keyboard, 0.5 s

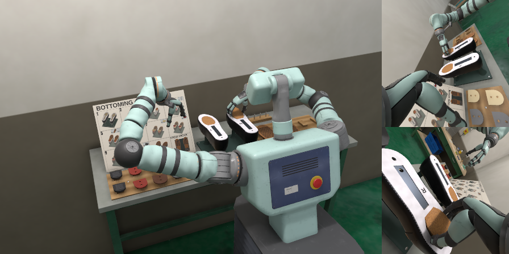R 189 753 1391, -9 97 24, -94 0 -33, 49, tips 12 8 104, 17 70 105, 3 69 105. L -85 664 1185, 0 100 0, -58 0 -82, 81, tips 13 10 103, 18 -89 104, 3 -90 105. Base. Camera 913, -2 51 86, 100 4 0

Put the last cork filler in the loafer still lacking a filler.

R> z15 thumb -1 -19 1 index -1 16 1 middle 0 12 1
